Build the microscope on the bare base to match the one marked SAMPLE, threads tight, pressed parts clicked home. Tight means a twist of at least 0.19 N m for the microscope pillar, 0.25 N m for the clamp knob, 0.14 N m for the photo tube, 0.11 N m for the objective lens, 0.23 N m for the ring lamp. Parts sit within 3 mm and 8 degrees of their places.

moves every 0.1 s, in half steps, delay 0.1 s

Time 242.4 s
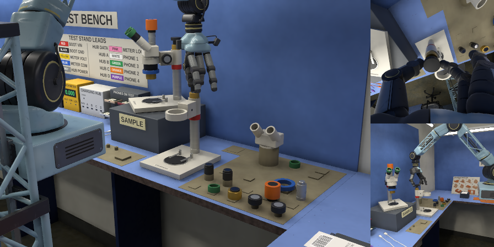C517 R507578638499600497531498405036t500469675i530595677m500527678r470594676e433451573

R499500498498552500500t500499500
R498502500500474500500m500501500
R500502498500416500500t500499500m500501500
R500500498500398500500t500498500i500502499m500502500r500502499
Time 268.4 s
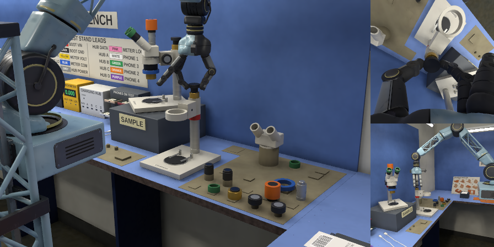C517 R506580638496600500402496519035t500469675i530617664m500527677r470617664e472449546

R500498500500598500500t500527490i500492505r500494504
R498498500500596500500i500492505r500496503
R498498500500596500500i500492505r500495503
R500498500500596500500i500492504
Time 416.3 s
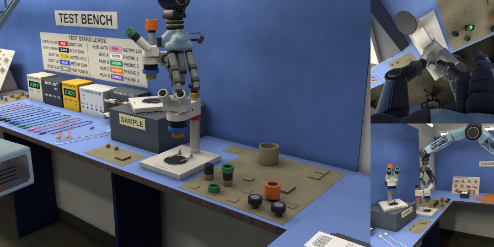C517 R492573618500600497528497404021t500475675i530600675m500520677r470600675e409469548

R498498500502582500500t500499500m500501500
R500500500501548502500
Rt500499500m500500499
Rt500499500m500501500
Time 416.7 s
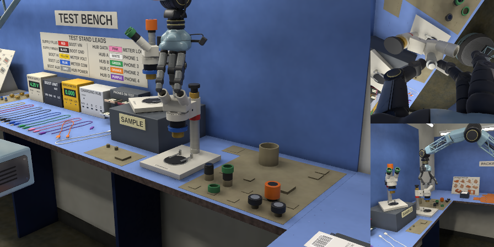C517 R492573618498600498473497404026t500473675i530600675m500522678r470600675e406472551

Rt500497500m500503500
hold
R500498498500486498500i500502499r500502499
R500500498499450498500i500513492m500503500r500513492
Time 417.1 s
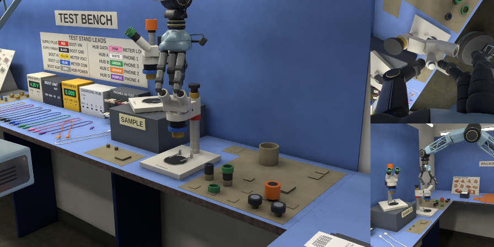C517 R492573618498600497474497404031t500471675i530600675m500525678r470600675e406472551

R499498498499418498500i500514491r500519488
R500500500498404500500i500514491r500518488
R500500500500402500500i500512491m500502500r500511491
R500500500500402498500i500511491r500508493e513478481
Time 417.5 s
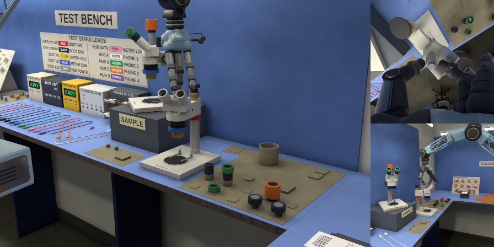C517 R492573618501600497537497407034t500470675i530617664m500527678r470619662e409468547

R500498498500402498500i500506495r500505496
R499498498499402498500i500505496r500507494
R500498498499402498500i500505496
R500500498498402500500
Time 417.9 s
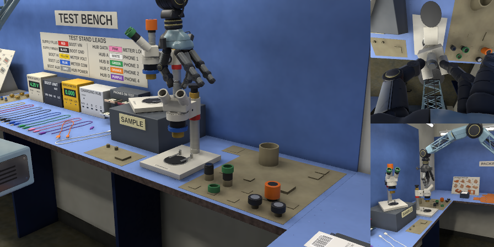C517 R492573618503600498584496446035t500470675i530622660m500528678r470623658e412465544

R502500500500404500500
R500500500500406500500
R500500500500408498500i500501499
R500498500500408498500
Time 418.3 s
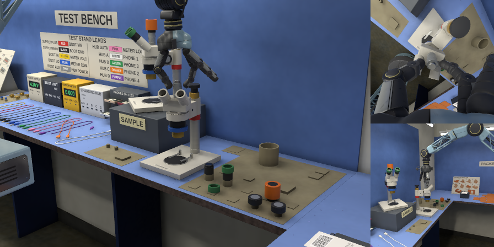C517 R492574618504600501599496511035t500470675i530624657m500528678r470625657e417461538

R500500500500406498500
R502500499498406500500
R500498500498408500500
R500498500500408500500
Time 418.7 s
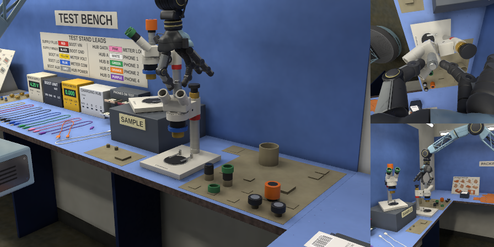C517 R492573618503600503565496576035t500470675i530625657m500528678r470625657e425458532

R500500500500406498500
R502500499500406498500e530500481
R500500500498408500500
R500500502498408500500
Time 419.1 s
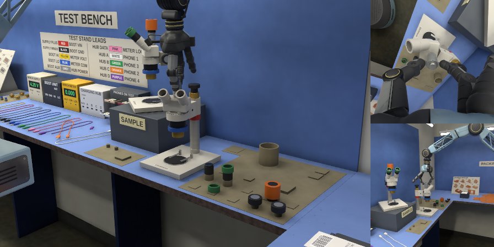C517 R492574618501600505512495599035t500470675i530625657m500528678r470625657e430457528

R500500502500406500500
R500500500500406500500
R500500500499408498500
R500500500499406498500
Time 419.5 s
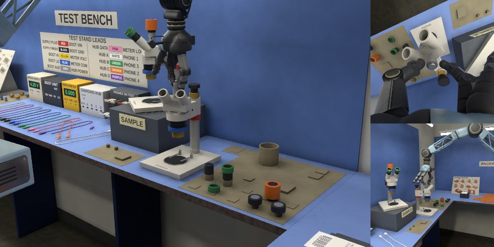C517 R491574618498600504441495581035t500470675i530625657m500528678r470625657e438459524

R500500500500404500500
R500500500500404500500
R500500500498404500500
R498500501499402498500
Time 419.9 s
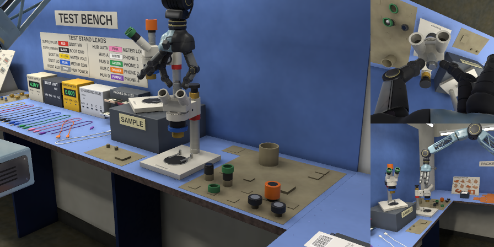C517 R491574618496600502406495533035t500470675i530625657m500528678r470625657e444461521

R500500500499402498500t500504500m500496500
R500500498500404500500
R498500500500404500500
R498502500498402500500t500499500m500496500
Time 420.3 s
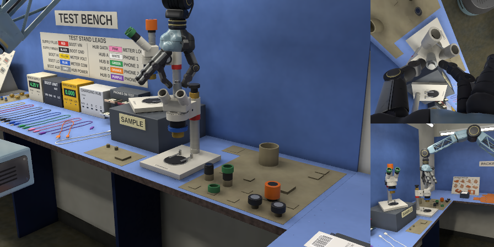C517 R491574618495600499407495465029t500473675i530625657m500525678r470625657e450464519

R498500500499420498500m500496500
R500500500500488500500t500502500i500499501m500498500
R500500500502558500500t500509498i500496504m500489496r500497502
R500500500501594502500t500517495i500493506m500479491r500494505
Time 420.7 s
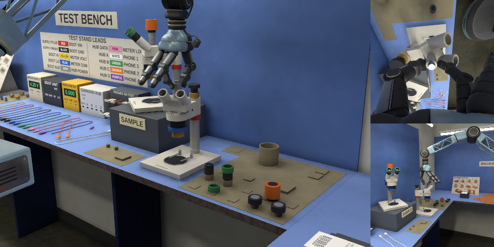C517 R491574618496600498423495437026t500472676i530625657m500522678r470624657e453466518

R498498500501598502500t500520493i500493506m500473488r500492506
R500498500500598502500i500492506r500492506
R500498500500598502500t500520493i500492506m500473489r500492506e465484516
R500498500500598500500i500492506r500492505
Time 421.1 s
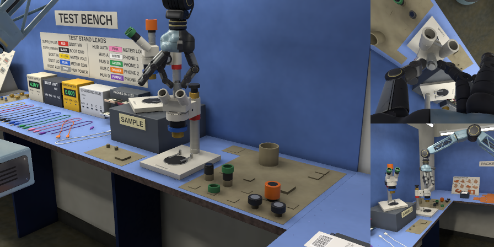C517 R491574618495600501401495510021t500475675i530615665m500520677r470614665e447462521

R500498498502598500500t500519493i500492505m500473488r500492505
R500498498502598500500i500492505r500492505
R500498498501596502500i500494504r500492505
R500498498500594502500i500493504m500473488r500492505
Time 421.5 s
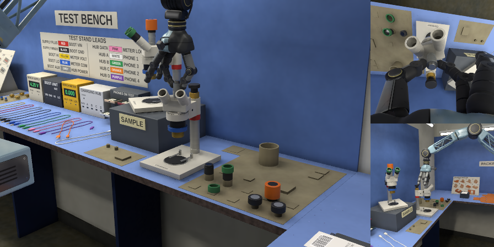C517 R492574618497600504431495572021t500476675i530606671m500520677r470605671e440459523

R500498498500594502500t500518493r500491504
R500498498500594500500i500497501r500493503
R500498498502594500500i500497501r500494502
R499498498502594500500
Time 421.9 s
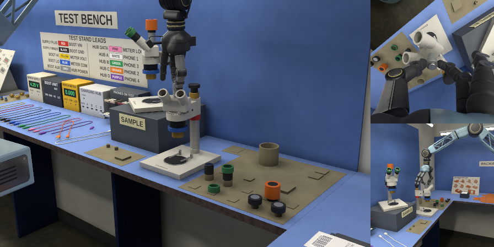C517 R492574618499600505482495598021t500476675i530600674m500520677r470596675e435458526

R500498498501594502500i500496502m500474488
R500498498500592502500i500496502
R500498498500592502500
R499498498500594500500
